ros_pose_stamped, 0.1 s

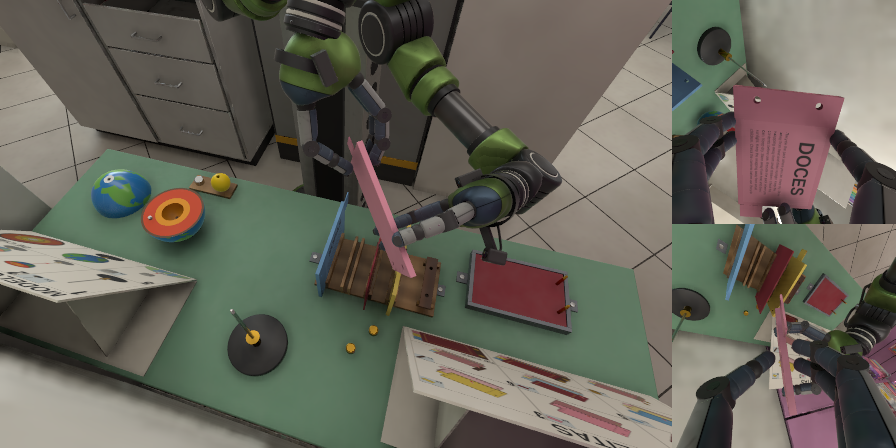R 397 301 337, 13 50 -86, -72 64 26, 19, tips 0 -18 146, 12 17 147, -12 17 147. L 450 380 279, 70 -69 -15, 45 27 85, 98, tips 0 58 146, 12 -57 146, -12 -57 146. Base. Camera 684 419 653, -49 -26 -83, -45 89 -1
right_pose: {position: {x: 0.3970, y: 0.3006, z: 0.3368}, orientation: {x: -0.368, y: 0.891, z: 0.212, w: 0.163}}
right_gripper: {position: 0.0186}
right_thumb: {thumb_x: 0.0000, thumb_y: -0.0183, thumb_z: 0.1456}
right_index: {index_x: 0.0115, index_y: 0.0173, index_z: 0.1467}
right_middle: {middle_x: -0.0115, middle_y: 0.0174, middle_z: 0.1466}
left_pose: {position: {x: 0.4499, y: 0.3795, z: 0.2793}, orientation: {x: 0.597, y: 0.469, z: 0.083, w: 0.645}}
left_gripper: {position: 0.0978}
left_thumb: {thumb_x: 0.0000, thumb_y: 0.0581, thumb_z: 0.1456}
left_index: {index_x: 0.0115, index_y: -0.0566, index_z: 0.1465}
left_middle: {middle_x: -0.0115, middle_y: -0.0569, middle_z: 0.1464}
base: {forward: 0.0000, left: 0.0000, turn_left: 0.000}

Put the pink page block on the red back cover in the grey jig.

right_pose: {position: {x: 0.3933, y: 0.2864, z: 0.3603}, orientation: {x: -0.368, y: 0.891, z: 0.212, w: 0.163}}
right_gripper: {position: 0.0192}
right_thumb: {thumb_x: 0.0000, thumb_y: -0.0189, thumb_z: 0.1454}
right_index: {index_x: 0.0115, index_y: 0.0179, index_z: 0.1466}
right_middle: {middle_x: -0.0115, middle_y: 0.0170, middle_z: 0.1465}
left_pose: {position: {x: 0.4498, y: 0.3794, z: 0.2796}, orientation: {x: 0.597, y: 0.469, z: 0.082, w: 0.645}}
left_gripper: {position: 0.0830}
left_thumb: {thumb_x: 0.0000, thumb_y: 0.0313, thumb_z: 0.1458}
left_index: {index_x: 0.0115, index_y: -0.0340, index_z: 0.1465}
left_middle: {middle_x: -0.0115, middle_y: -0.0334, middle_z: 0.1465}
base: {forward: 0.0000, left: -0.0001, turn_left: 0.000}
